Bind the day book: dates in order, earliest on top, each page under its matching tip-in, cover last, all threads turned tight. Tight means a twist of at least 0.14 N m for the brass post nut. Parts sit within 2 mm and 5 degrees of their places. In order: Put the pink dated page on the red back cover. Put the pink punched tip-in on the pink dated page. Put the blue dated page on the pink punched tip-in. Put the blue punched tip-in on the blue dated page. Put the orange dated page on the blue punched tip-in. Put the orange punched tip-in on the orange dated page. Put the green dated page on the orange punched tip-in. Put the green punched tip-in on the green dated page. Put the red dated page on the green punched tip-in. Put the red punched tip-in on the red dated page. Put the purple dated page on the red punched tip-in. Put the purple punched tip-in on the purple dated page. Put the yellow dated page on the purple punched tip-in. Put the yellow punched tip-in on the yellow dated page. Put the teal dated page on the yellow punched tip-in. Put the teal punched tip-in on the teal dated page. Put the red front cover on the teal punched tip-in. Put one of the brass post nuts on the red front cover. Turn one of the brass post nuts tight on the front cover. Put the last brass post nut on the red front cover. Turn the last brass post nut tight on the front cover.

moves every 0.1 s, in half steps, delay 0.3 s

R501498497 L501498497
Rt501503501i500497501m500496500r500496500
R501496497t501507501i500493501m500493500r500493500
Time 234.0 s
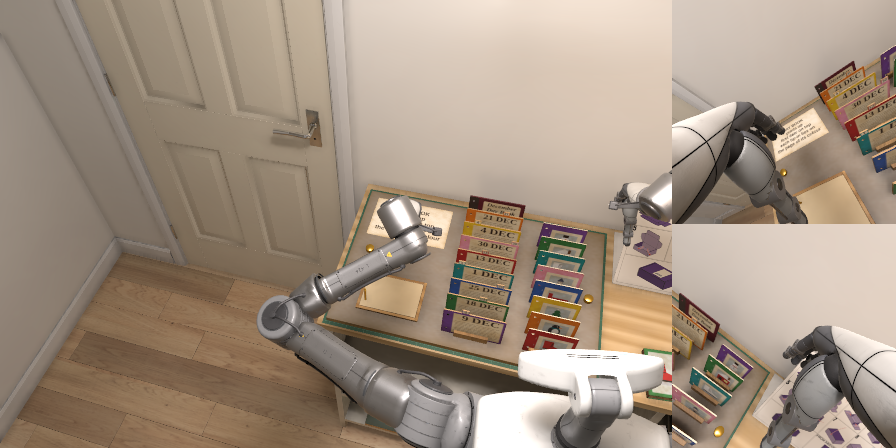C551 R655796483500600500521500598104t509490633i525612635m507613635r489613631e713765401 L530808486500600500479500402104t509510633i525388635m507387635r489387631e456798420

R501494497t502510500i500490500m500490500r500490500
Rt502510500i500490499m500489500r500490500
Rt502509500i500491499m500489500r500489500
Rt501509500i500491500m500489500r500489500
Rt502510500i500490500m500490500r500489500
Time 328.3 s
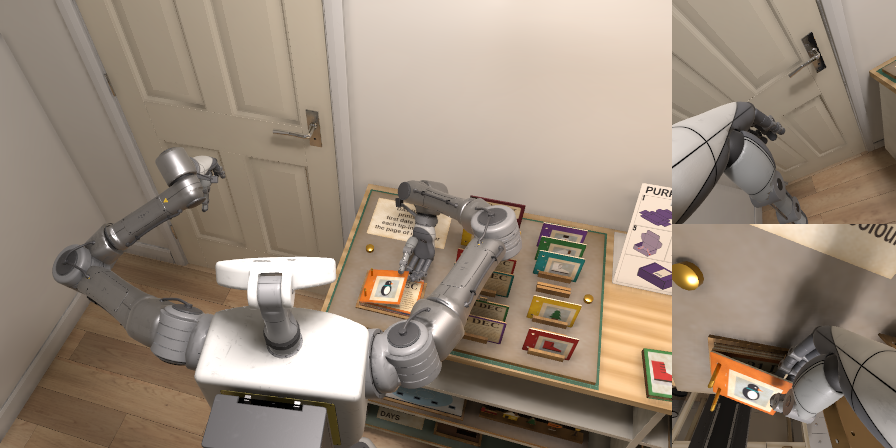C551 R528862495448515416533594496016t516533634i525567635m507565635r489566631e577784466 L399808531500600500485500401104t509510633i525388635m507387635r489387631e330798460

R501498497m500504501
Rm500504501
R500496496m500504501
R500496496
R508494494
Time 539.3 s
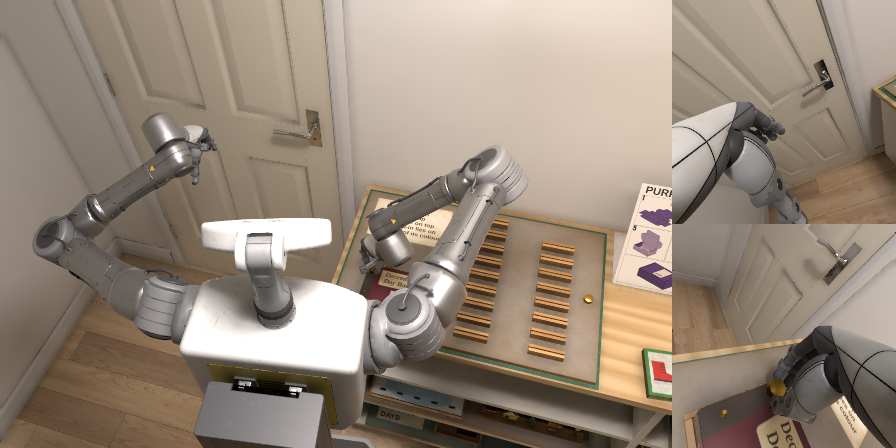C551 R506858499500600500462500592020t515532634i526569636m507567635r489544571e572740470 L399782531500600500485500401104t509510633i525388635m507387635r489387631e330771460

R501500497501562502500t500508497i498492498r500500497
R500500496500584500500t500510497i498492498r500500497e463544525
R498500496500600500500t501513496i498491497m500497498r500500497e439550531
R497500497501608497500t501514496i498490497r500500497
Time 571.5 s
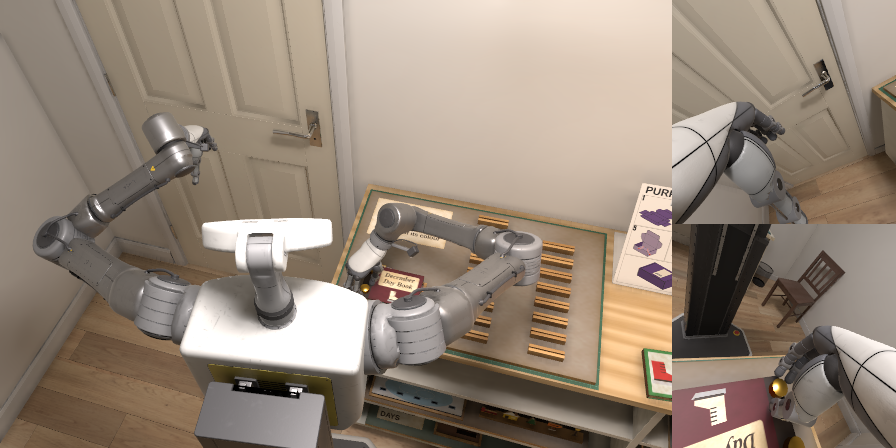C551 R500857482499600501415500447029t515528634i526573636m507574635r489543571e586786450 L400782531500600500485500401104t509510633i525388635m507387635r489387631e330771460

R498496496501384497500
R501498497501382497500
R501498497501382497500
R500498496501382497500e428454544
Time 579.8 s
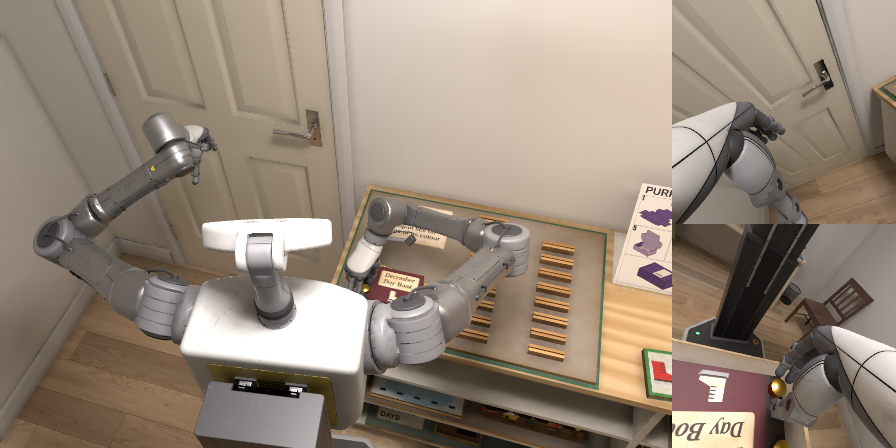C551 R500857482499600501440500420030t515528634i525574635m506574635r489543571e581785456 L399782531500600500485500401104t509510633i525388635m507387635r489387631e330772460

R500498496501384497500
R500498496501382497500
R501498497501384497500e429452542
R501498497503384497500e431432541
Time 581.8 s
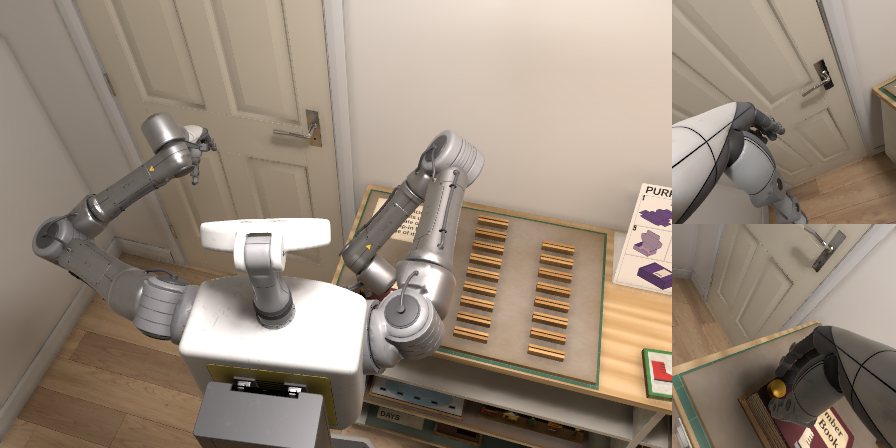C551 R500857481501600500475500597030t515528634i525574635m506574635r489543571e550736479 L399782531500600500485500401104t509510633i525388635m507387635r489387631e330771460

hold
hold
R501498497
Rt500502500i500498500m500498500e507504497
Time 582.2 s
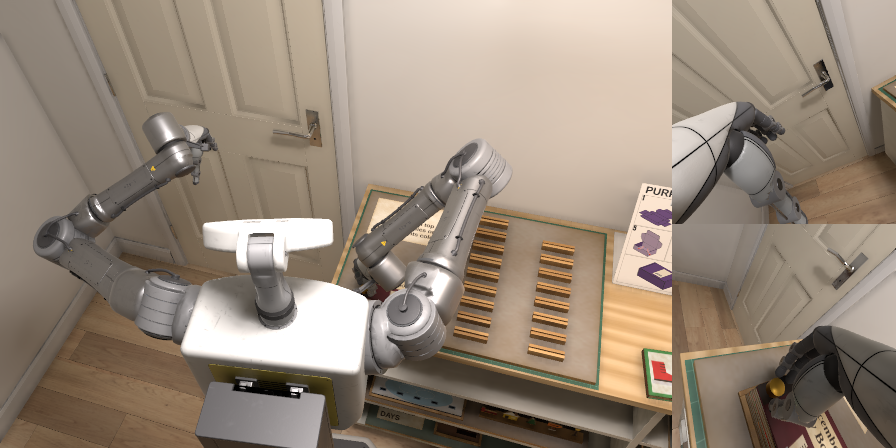C551 R501857482501600500460500592030t515528634i525574635m506574635r489543571e563739474 L400781531500600500485500401104t509510633i525388635m507387635r489387631e330772460

R503502497t501504500i500496500m500496500
R501504497e515518494
R499504498t501504500i500496500m500496500e518520492
R501502497i500496500m500496500e518514492
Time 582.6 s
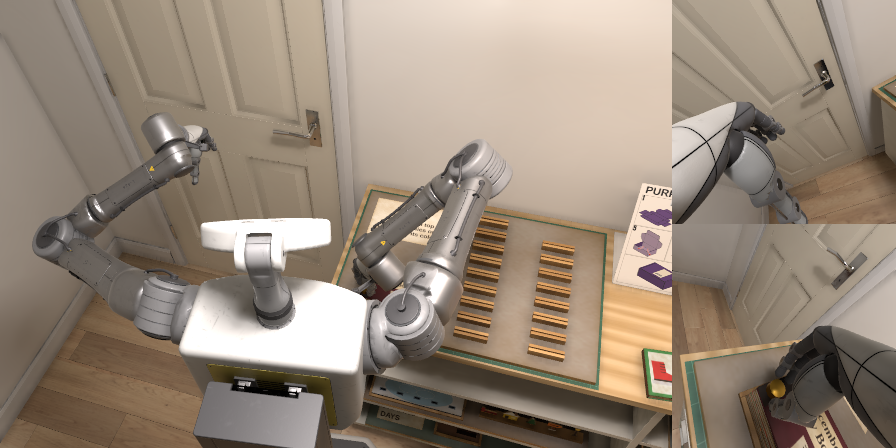C551 R501857482501600500461500592029t515528634i525573635m506573635r489543571e564739474 L399782531500600500485500401104t509510633i525388635m507387635r489387631e330772460

Rt500499500i500501500m500499500
R503500497500504500500t500505499i500499500
R501500497500516500500t501511497i499495498m500497498r500500497
R501500497501530502500t501516495i499492497m500494497
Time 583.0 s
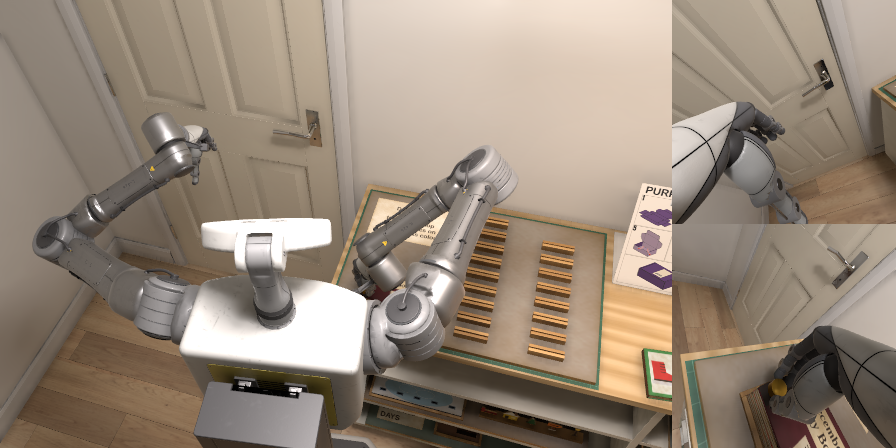C551 R501858482501600500461500592020t515532634i525569635m506568635r489543571e567743473 L399782531500600500485500401104t509510633i525388635m507387635r489387631e330772460

R501498497501548502500t501514496r500500497
R501498497500568500500t501515495i499492498m500495498r500500497e471548513
R499500498500590500500t501514496r500500497e451554523
R499498498502606499500t501514496m500495499r500500497
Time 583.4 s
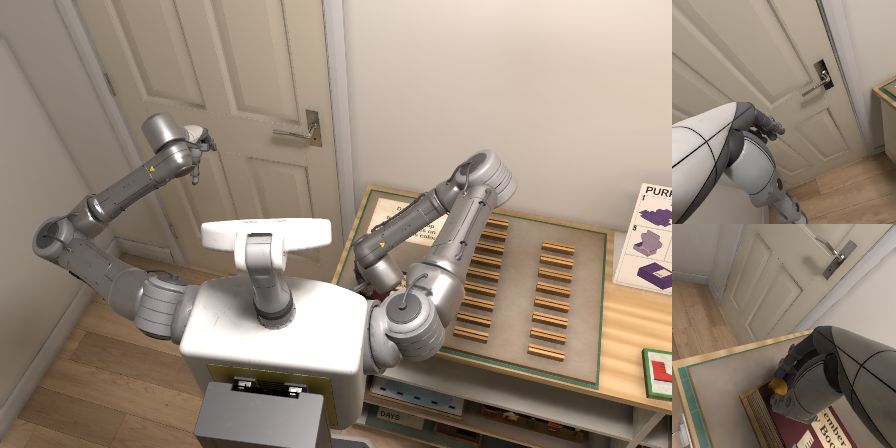C551 R501858481500600500476500597017t516534633i526569635m507567634r489543568e567745473 L399782531500600500485500401104t509510633i525388635m507387635r489387631e330772460

R498498496502610499500t501514496r500501497
R499500498500612500500t501514496m500496499r500501497
R499500498499612498500t501514496r500501497e448548512
R499500498499612498500t501515496r500501498e435506522
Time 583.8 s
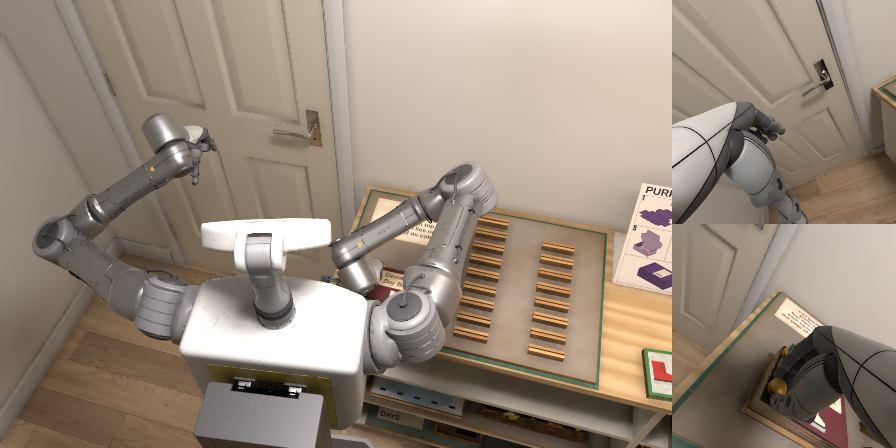C551 R501858481499600500540500592017t516534634i526569635m507566634r489544565e560757476 L399782531500600500485500401104t509510633i525388635m507387635r489387631e330772460

R499498498499612498500t501515496e440484522
R500498500500612500500t501515496r500501499e456484515
R500500500500612500500t501514495r499502499
R503498501500612500500t501514495e513532490
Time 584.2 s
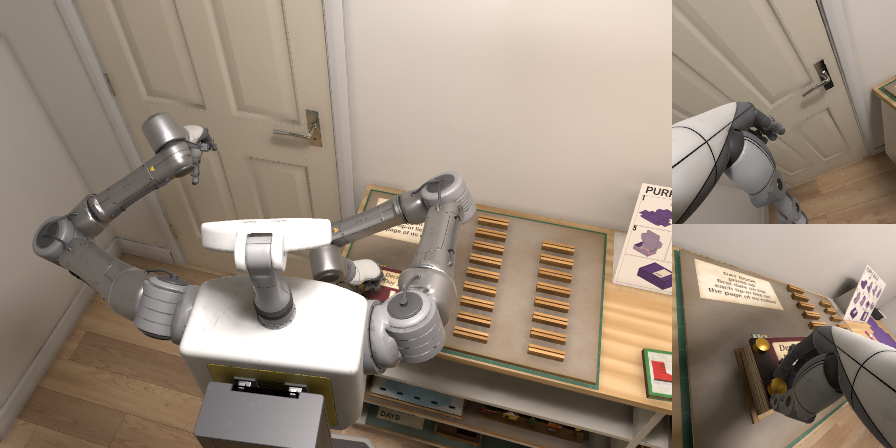C551 R500858481500600500594500535016t516534634i526569635m507565634r489545561e550767478 L399782531500600500485500401104t509510633i525388635m507387635r489387631e330771460

R503500501501612502500t501514495i498491497
R503500501501612502500t501514495
R503500501501610502500t501515496
R504500500500612500500t501515496
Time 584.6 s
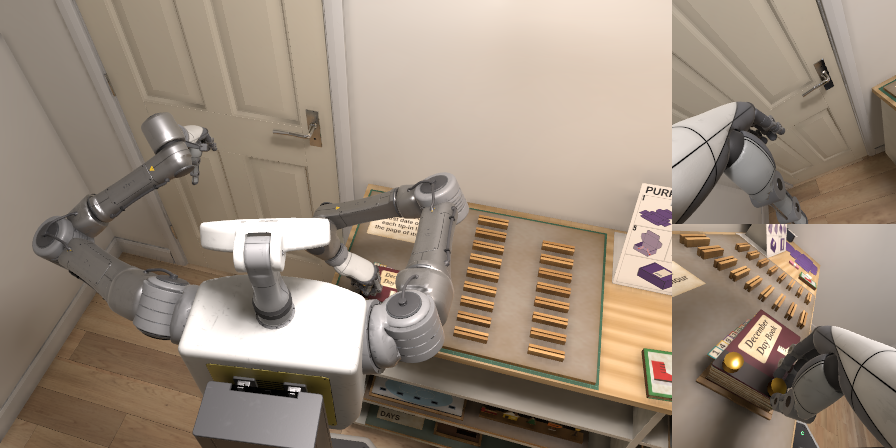C551 R499858481500600500590500457017t516534634i526569635m507566634r489547560e546769479 L399782531500600500485500401104t509510633i525388635m507387635r489387631e330771460

R504498500500612500500t501515496
R504498500501612502500t501515495
R504500500501612502500t501515495e578538444
R504500498501612502500t501515495
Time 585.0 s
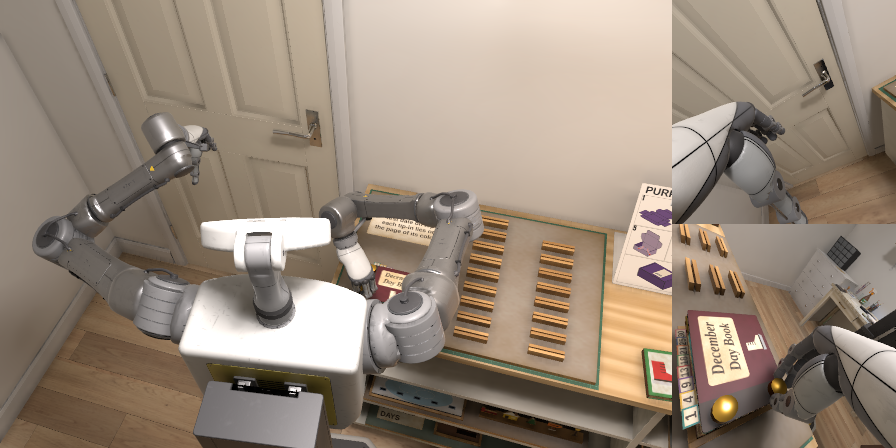C551 R499858482501600500532500405017t516534634i526568635m507565634r488547560e556777474 L399782531500600500485500401104t509510633i525388635m507387635r489387631e330771460

R506500498503612501500t500514496
R506498498503612501500t501515496
R506498498501612502500t500515496
R506500498502612504500t500515495
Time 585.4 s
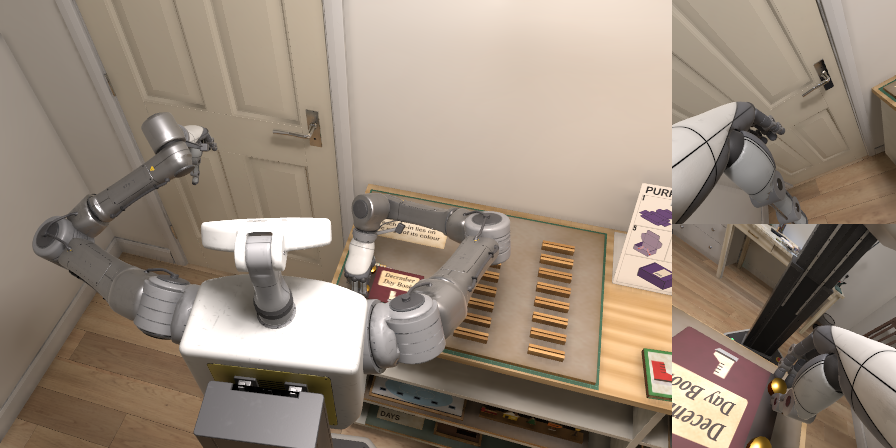C551 R500858482501600500455500411016t516534634i526569635m507566634r488547560e572784463 L399782531500600500485500401104t509510633i525388635m507387635r489387631e330771460

R505500496503612503500t500515495
R503498497503596503500t500515495
R500498496502554504500t500514496
Rt500514496
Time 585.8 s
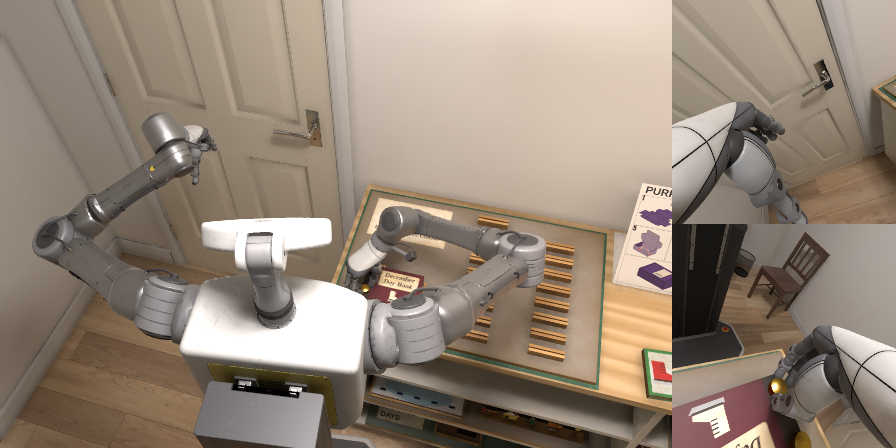C551 R500858482501600500404501471016t516535634i526569635m507566634r488547560e588786449 L399782531500600500485500401104t509510633i525388635m507387635r489387631e330771460

Rt500514495
Rt500514495
Rt500509497i499495499m500498499
R501498497t500502500i500499500m500499500
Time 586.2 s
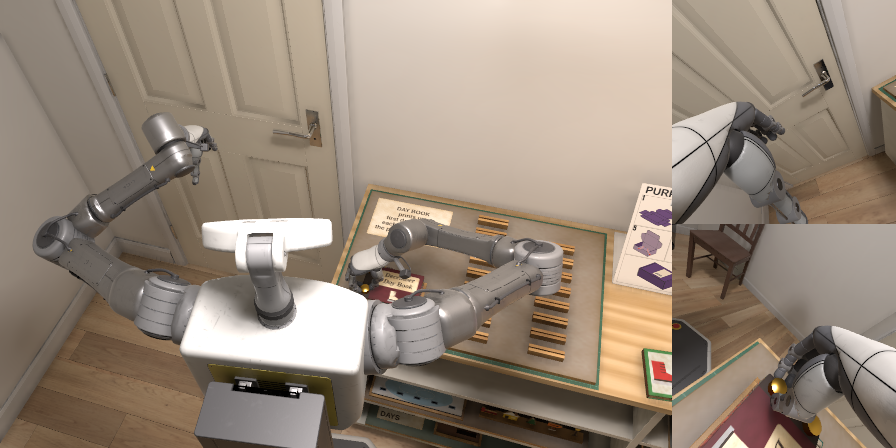C551 R501858482500600500400500504017t516534634i526569635m507566634r488547560e595783442 L400782531500600500485500401104t509510633i525388635m507387635r489387631e330771460

Rt500499500i500501500m500501500
hold
Rt500499500i500501500m500501500
Ri500501500m500501500
Rt499497500i500504500m500504500
Ri500503500m500504500
hold
Rt500498500i500499500m500502500r500498505
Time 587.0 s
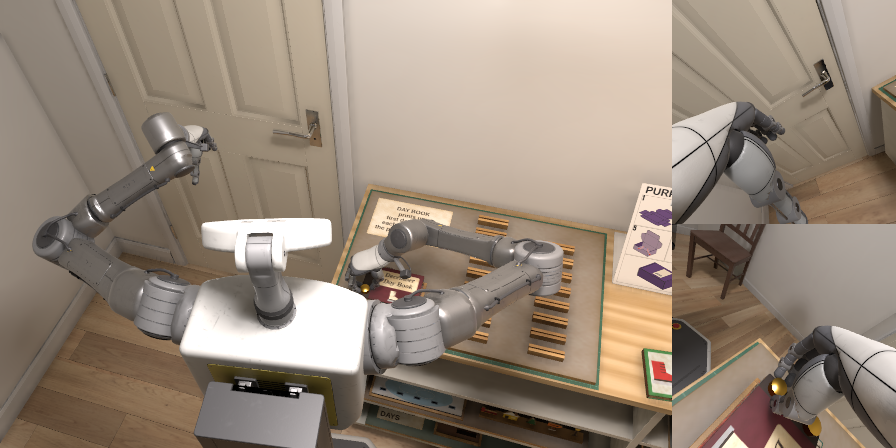C551 R501858482500600500400500504021t516532634i526571635m506568635r488547560e595783441 L399782531500600500485500401104t509510633i525388635m507387635r489387631e330771460

R499496498500494500500i500499500r501497507
R499496498500480500500m500502500r501497507
R499496498500456500500t500499500i500501500m500501501r500499505
R499496498501422497500r500499504
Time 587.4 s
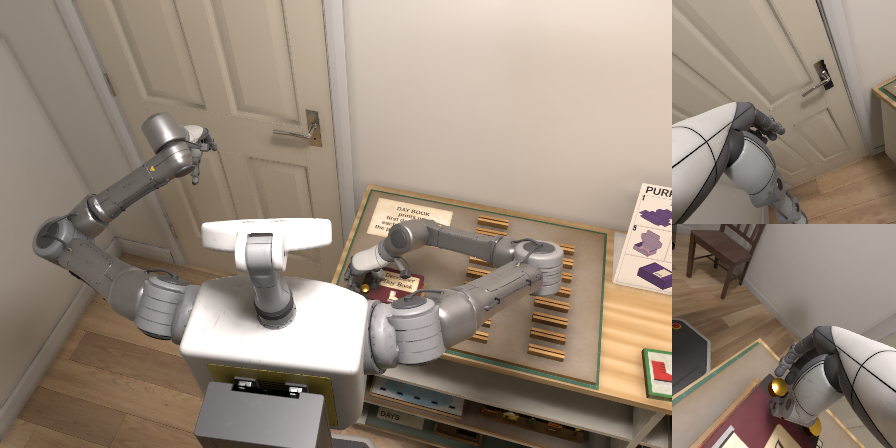C551 R501858482500600500400500503027t515529634i526573635m506572634r489546563e595783441 L399782531500600500485500401104t509510633i525388635m507387635r489387631e330771460

R497494499501396497500r500500503
R497494499499386498500
R497496499497384499500
R498498496499384498500
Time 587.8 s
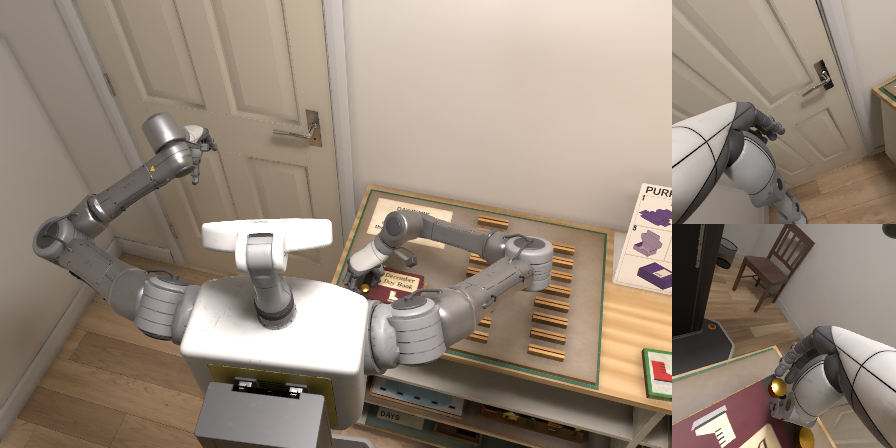C551 R501857482500600501407501463029t515528634i526574635m507573635r489543570e591785446 L400781531500600500485500401104t509510633i525388635m507387635r489387631e330771460

R498498496499384498500
R500498496501384497500
R500498496501384497500
R500498496501382497500
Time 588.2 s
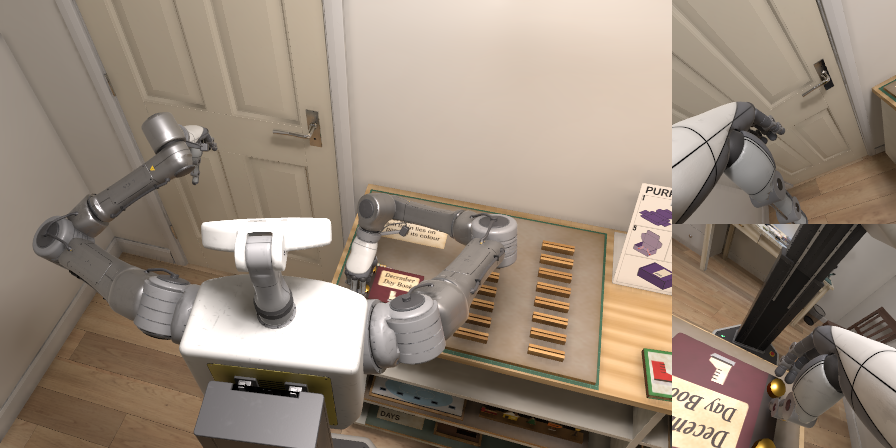C551 R500857482499600501464500407029t515528634i526574635m507573635r489544571e575784461 L399782531500600500485500401104t509510633i525388635m507387635r489387631e330771460

R501498497500382496500
R501498497501384497500e431448541
R503498497501384497500e436432539
R505498496501384497500
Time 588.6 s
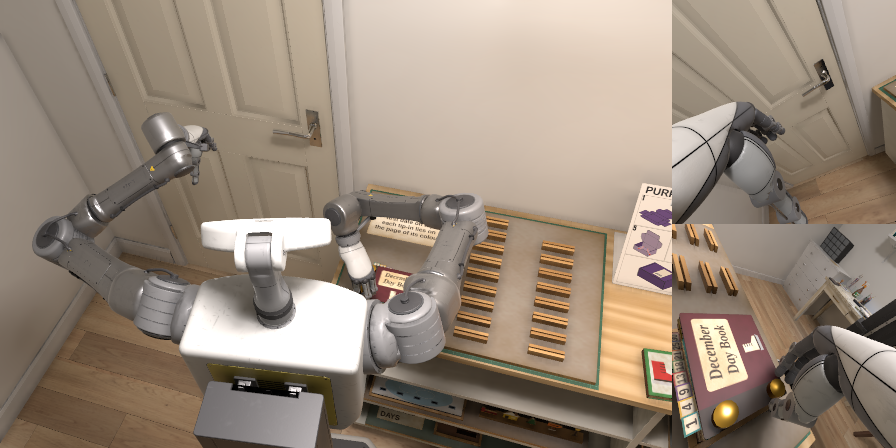C551 R499857482499600500536501407029t515528634i526574635m507573635r489544571e559778472 L399782531500600500485500401104t509510633i525388635m507387635r489387631e330771460

R505498496501384497500
R503498497502384499500
R503498497502384499500
R503498497500386500500
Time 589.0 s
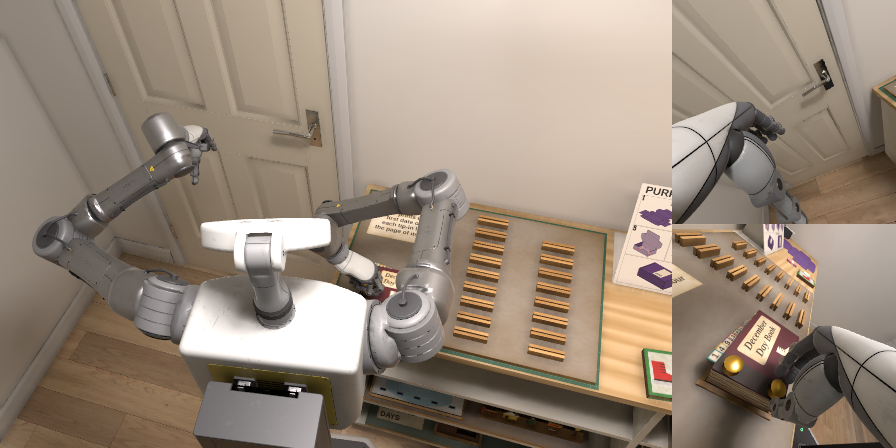C551 R500857481500600500597500474029t515528634i526574635m507573635r489544571e546766479 L399782531500600500485500401104t509510633i525388635m507387635r489387631e330772460

R503498497499386498500e502448504
R504498498501386497500
R504498498502386499500
R504498498500386500500
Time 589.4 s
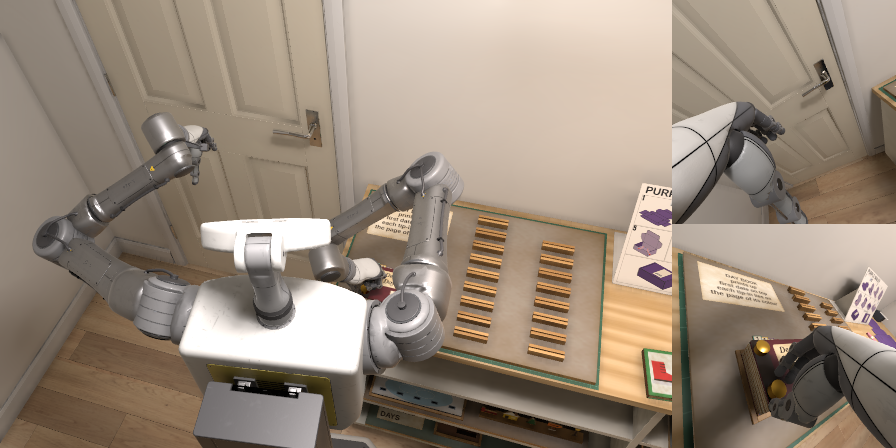C551 R500857481500600500584500554029t515528634i526574635m507573635r489544571e542755482 L399782531500600500485500401104t509510633i525388635m507387635r489387631e330772460

R504496498500392500500
R504498498500408500500e537450486
R504498498499424503500e564474477
R502500499499436503500e613510460
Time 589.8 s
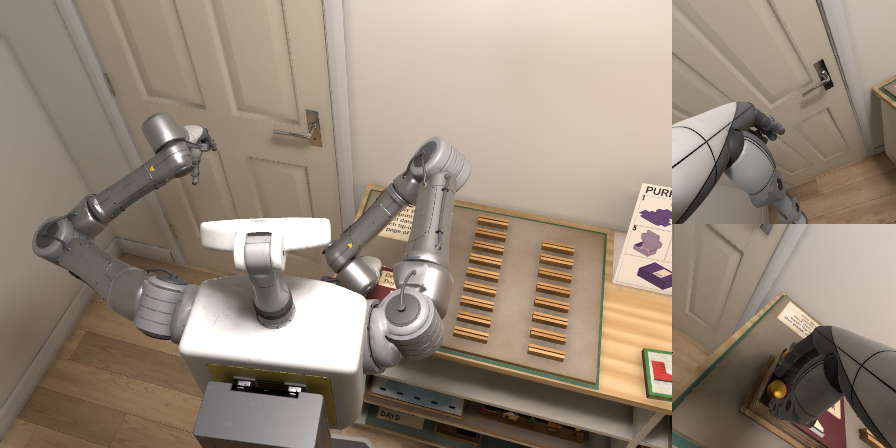C551 R500857482501600500516500599029t515528634i526574635m507573635r489544571e544743482 L399782531500600500485500401104t509510633i525388635m507387635r489387631e330771460

R504498500501460502500e601520462
hold
R502498499
hold
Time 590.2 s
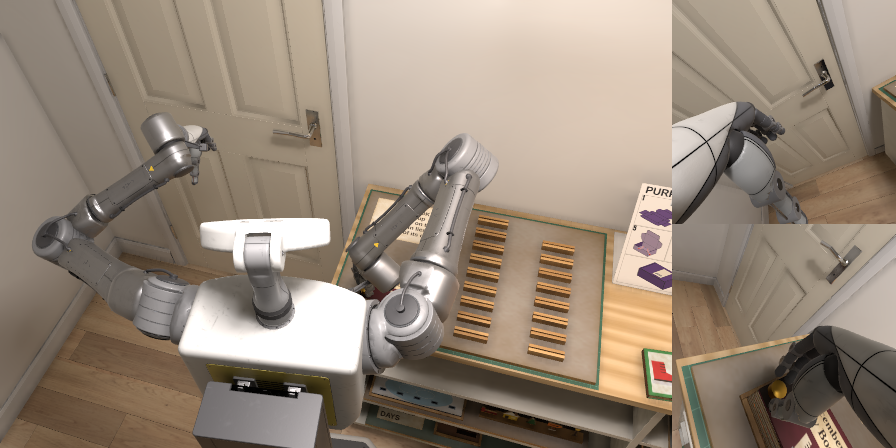C551 R500857481501600500464500593029t515528634i526574635m507573635r489544571e557737477 L399782531500600500485500401104t509510633i525388635m507387635r489387631e330771460

hold
hold
R504502498t500502500i500497500m500496500e511510495
Rt501504500i500496500m500495500e518514492
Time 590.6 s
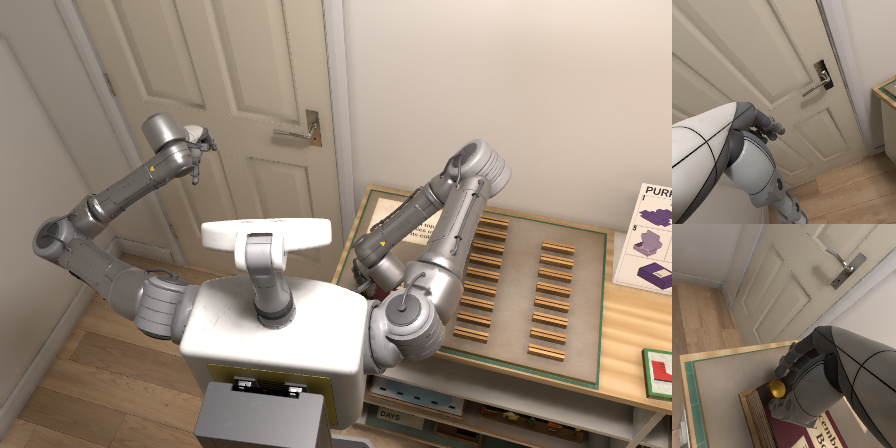C551 R501857482500600501461500592029t515528634i526574635m507573635r489544571e563739474 L399782531500600500485500401104t509510633i525388635m507387635r489387631e330771460

R503504497i500496500m500495500e520518491
R501502497t500503501i500495500m500496500e517514493
Rt500503501i500495500
R501500497t500499500i499500500m500499500
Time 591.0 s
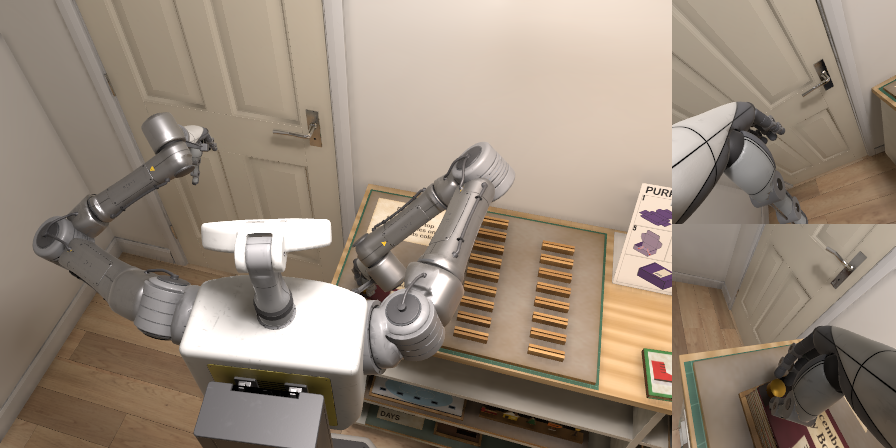C551 R501857482500600501462500592023t515531634i526571635m506569636r489544571e565741474 L399782531500600500485500401104t509510633i525388635m507387635r489387631e330772460

R501500497500510500500t500506498i499498499m500497499r500500499
R501500497500524500500t501512496i499495498m500494497r500500497
R501500497500544500500t501517495i499492498m500492497
R501500497500562500500t501516495r500500497
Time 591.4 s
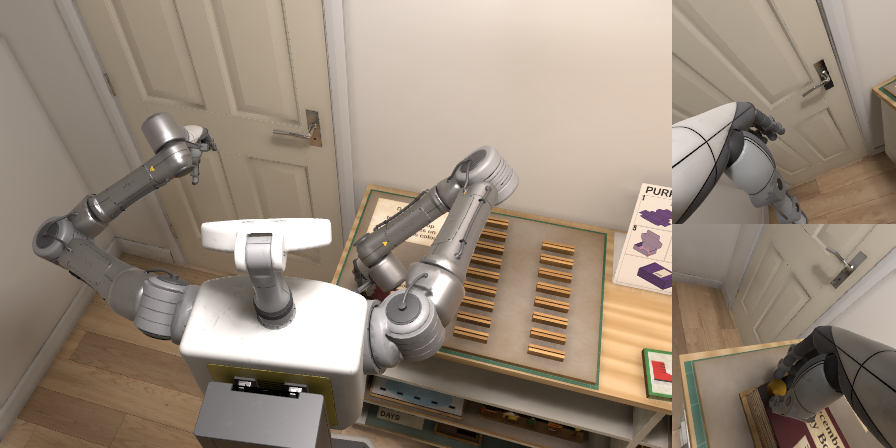C551 R501858482500600501462500593020t515531635i526569636m506567636r489544571e567743473 L399782531500600500485500401104t509510633i525388635m507387635r489387631e330772460

R501498497500584500500t501516495i498492498m500493497r500500497e458554518
R498500496500602500500t501516495r500500497
R498500496502610499500t501516495r500500497
R498498496502612499500t501516495r500501497
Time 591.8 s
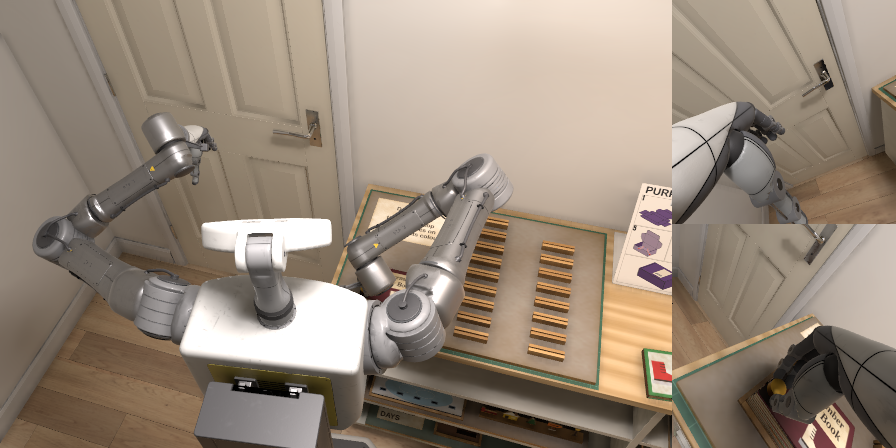C551 R501858481500600500497500600016t516534634i526568635m507565635r489544567e566749474 L399782531500600500485500401104t509510633i525388635m507387635r489387631e330772460

R498500496500612500500t501516496r500501497e449558509
R499500498500612500500t501516495i499491497r500501497e436514519
R499498498500612500500t501516495m500494498r500501498e435488522
R497498499500612500500t501516495r500501498e458492514
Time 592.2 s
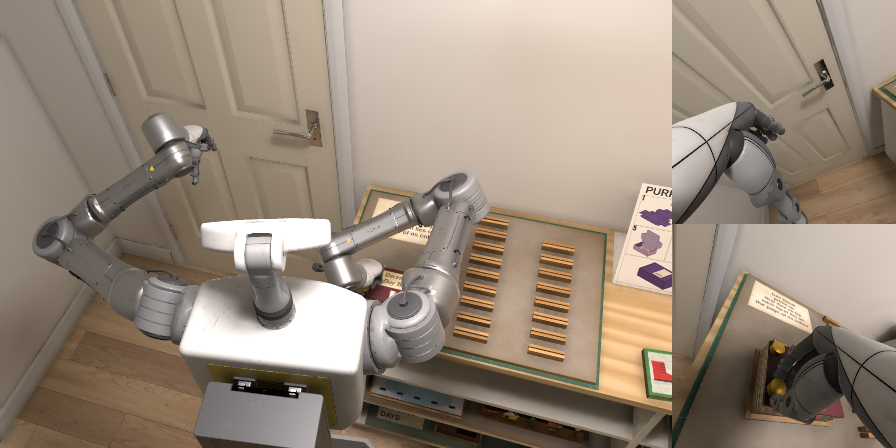C551 R500858481500600500568500573016t516534634i525568635m507564635r489544563e557764476 L399782531500600500485500401104t509510633i525388635m507387635r489387631e330772460

R500498500500612500500t501516495r500501499e478504505
R500500500500612500500t501515495r500501499
R501500502500612500500t501515495
R501498502501612502500t501516495
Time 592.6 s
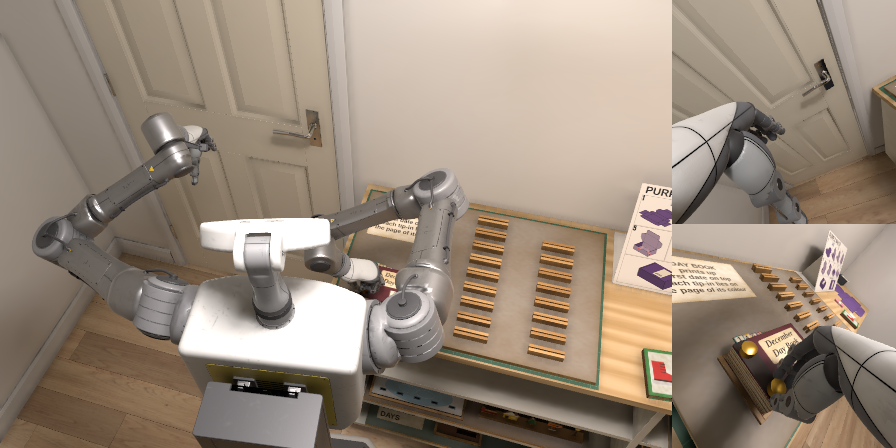C551 R500858481500600501600500502016t516534634i526568635m507565635r489546561e546766480 L399782531500600500485500401104t509510633i525388635m507387635r489387631e330771460

R503498501501612502500t501516495
R503500501501612502500t501516495
R504500500501612502500t501516495
R504500500501612502500t501516495
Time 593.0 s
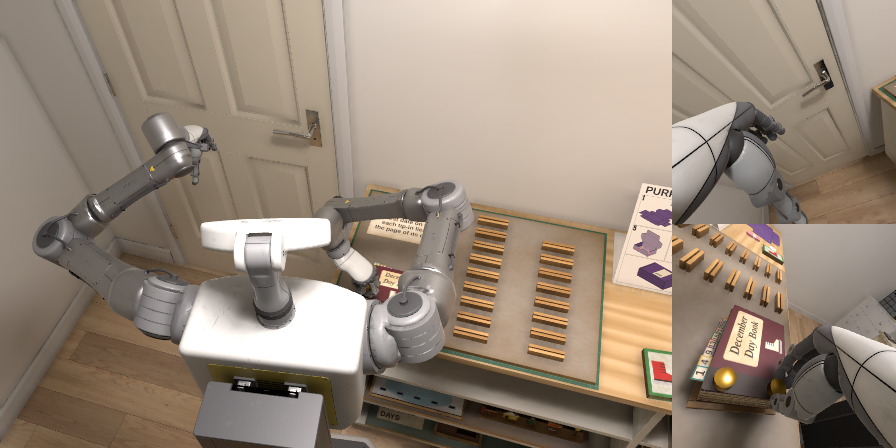C551 R499858481500600501578500437016t516534634i526568635m507565635r489547560e550772477 L399782531500600500485500401104t509510633i525388635m507387635r489387631e330771460

R504500500501612502500t501516495i498492498
R504498500501612502500t501516495
R506498499501614502500t501516495
R506500499501614502500t501516495
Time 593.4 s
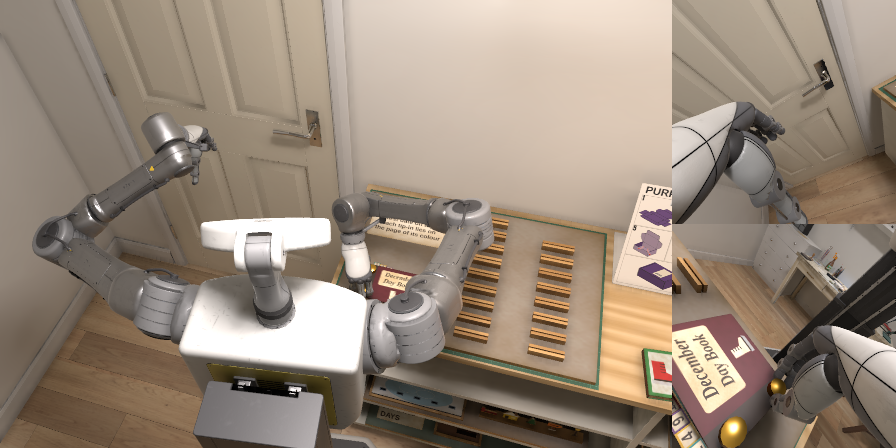C551 R499858482501600500500500400016t516534634i526568635m507564635r489547560e562780470 L399782531500600500485500401104t509510633i525388635m507387635r489387631e330771460

R506500498501614502500t501516495
R507500497501612502500t501516495
R507500497501612502500t501516495
R505500496502606504500t500516495e559492435
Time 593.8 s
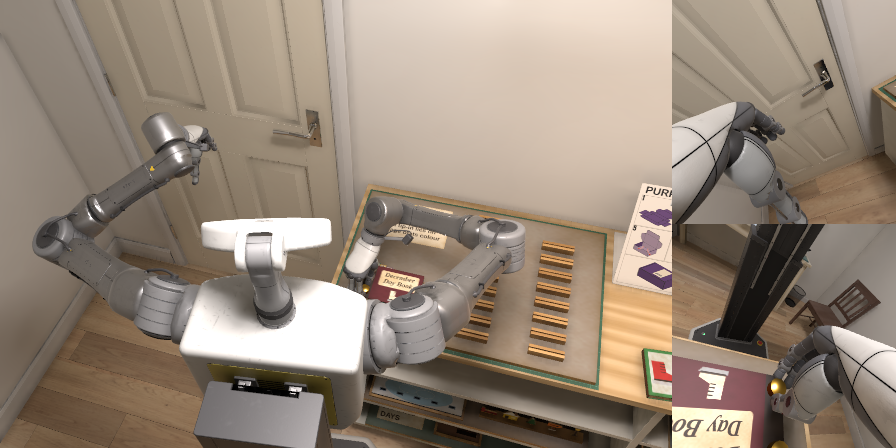C551 R500858482501600500428501431016t516534634i526568635m507565635r489547560e579785457 L399782531500600500485500401104t509510633i525388635m507387635r489387631e330771460

R503498497502568504500t500515495
Rt500515495
Rt500515495
Rt500515495
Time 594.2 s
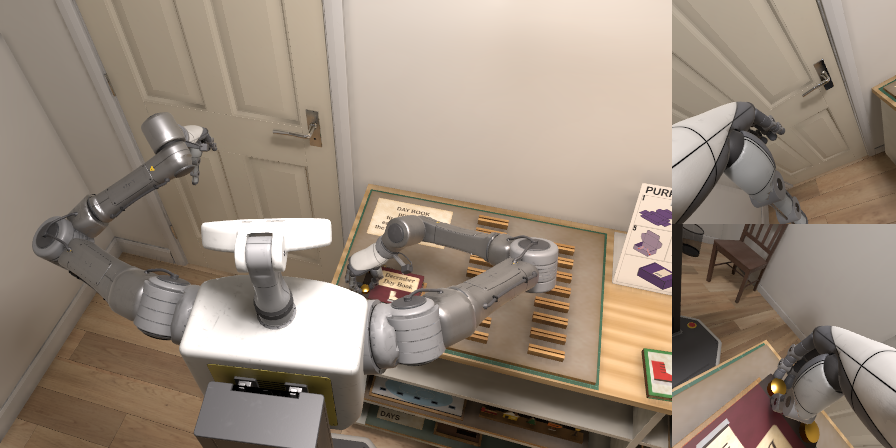C551 R500858482501600500400501499016t516534634i526568635m507565635r489547560e593784444 L399782531500600500485500401104t509510633i525388635m507387635r489387631e330771460

Rt500512497i499493498m499495498
Rt500504499i500498499m500498499
Rt500499500i500501500m500501500
hold
Rt500499500i500501500m500501500
Ri500501500m500501500
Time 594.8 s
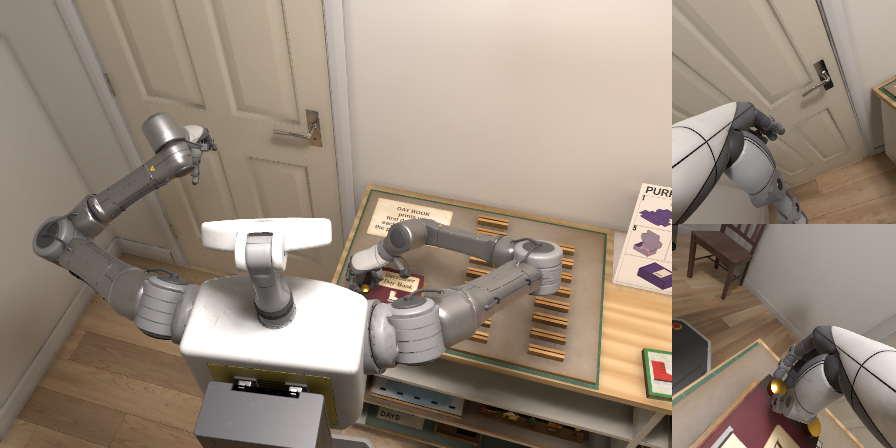C551 R500858482500600500400500503018t516533634i526569635m507566635r489547560e595783442 L399782531500600500485500401104t509510633i525388635m507387635r489387631e330771460

Rt500497500i500503500m500503500
R501498497t499495500i500504500m500507500r500499503
Rm500508500r500499506
Rt500498500m500505500r500499506
Rm500501500r500499506
R501496497500486500500r500499505
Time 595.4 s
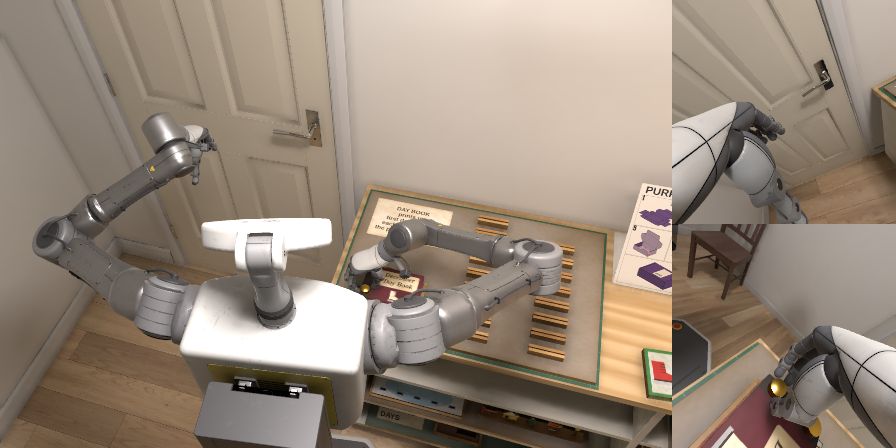C551 R500858482500600500400500503028t515528634i526573636m507571635r489546562e595783442 L399782531500600500485500401104t509510633i525388635m507387635r489387631e330771460

R501494497502466499500r500498504
R499496498502432499500
R498496501499402498500
R496496500499386498500r500500501
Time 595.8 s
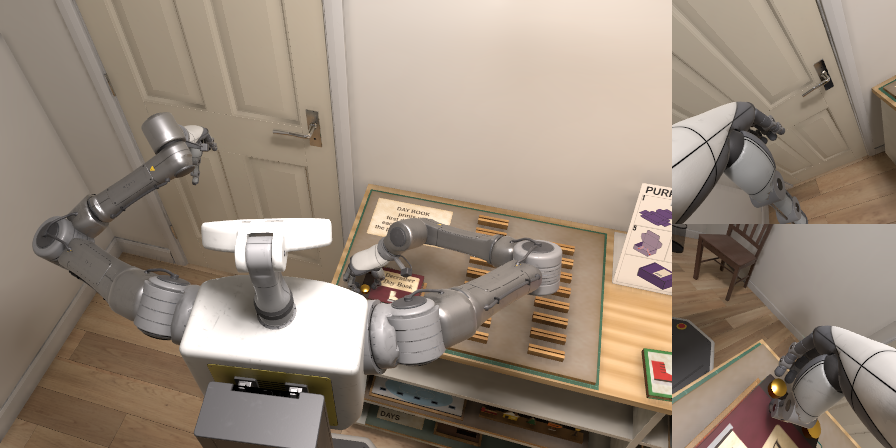C551 R501858482500600500400500497031t515527634i526574636m507574635r489544569e595783442 L399782531500600500485500401104t509510633i525388635m507387635r489387631e330771460

R497496499500384500500
R498496496499384498500
R498496496499384498500
R498498496500382496500
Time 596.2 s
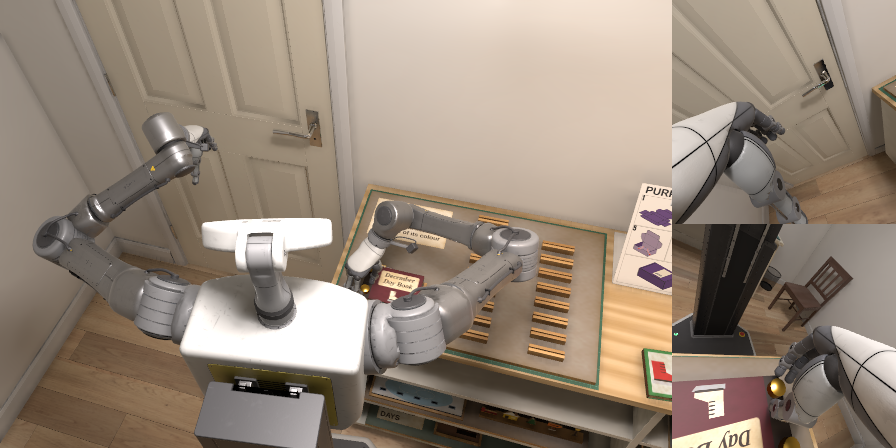C551 R500857482500600501425500433031t515527634i526574636m507574635r489543571e585785452 L399782531500600500485500401104t509510633i525388635m507387635r489387631e330771460

R500500496500384496500
R500498496501384497500
R500498496501384497500
R502498495501382497500
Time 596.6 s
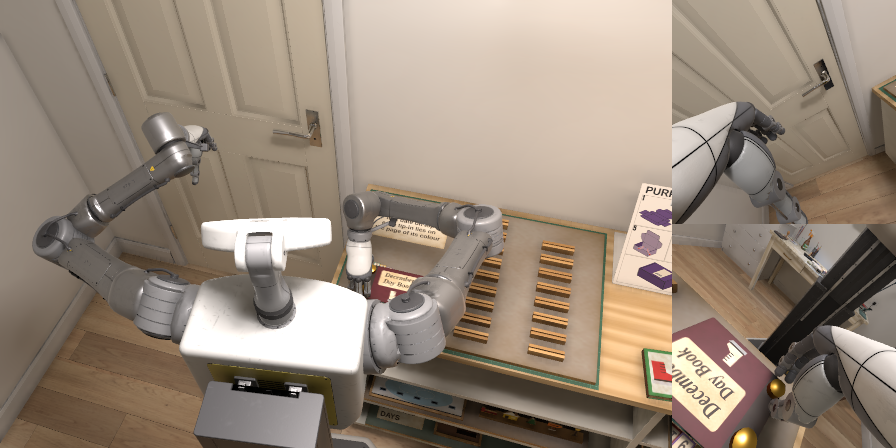C551 R500857482499600501499501400031t515527634i526574636m507574635r489543572e567782466 L399782531500600500485500401104t509510633i525388635m507387635r489387631e330771460

R503498497501382497500e431436541
R503498497501384497500
R503498497501384497500
R505498496501384497500
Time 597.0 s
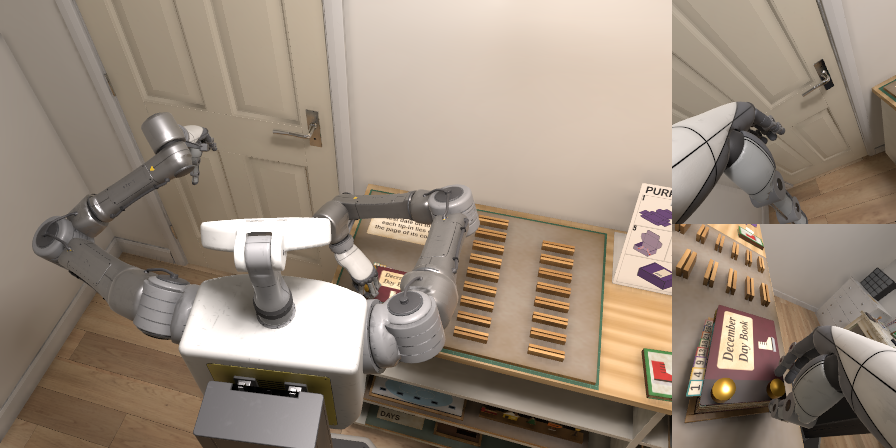C551 R499857481499600500574501432031t515527634i526574636m507574635r489543572e553775475 L399782531500600500485500401104t509510633i525388635m507387635r489387631e330771460

R506498498501384497500
R504498498501384497500
R503498497500384500500
R503498497500386500500e512446502
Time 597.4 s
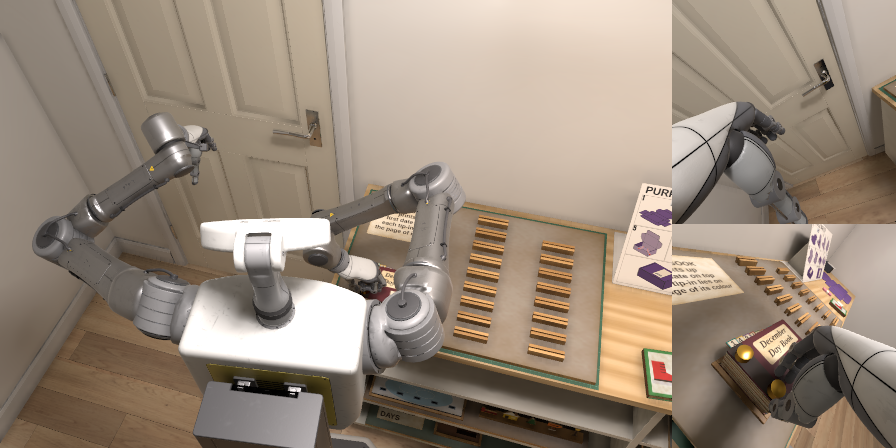C551 R500857481500600500600500509031t515527634i526574636m507574635r489543572e544762481 L399782531500600500485500401104t509510633i525388635m507387635r489387631e330771460

R504498498500386500500
R504498498500386500500
R504496498500388500500
R503496497500404500500
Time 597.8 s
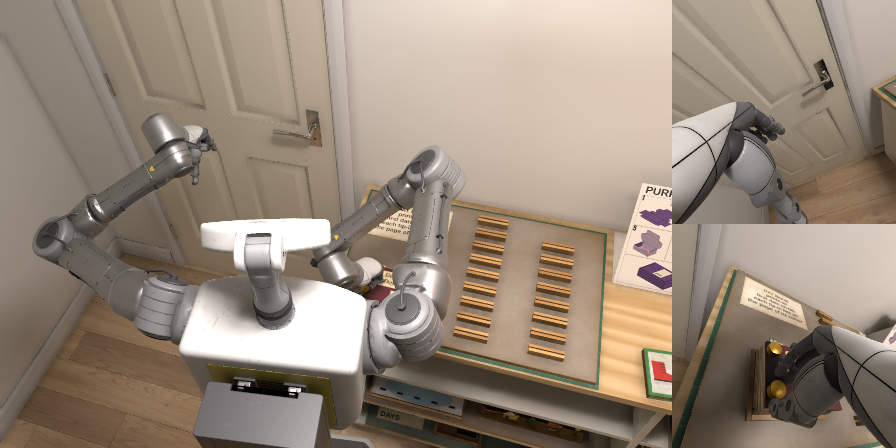C551 R500857481500600500560500580031t515527634i526574636m507574635r489543572e542750482 L399782531500600500485500401104t509510633i525388635m507387635r489387631e330772460

R504498498500422500500e549464483
R502500499501430502500e599500466
R502500499501452502500e605524461
R506498499501480502500
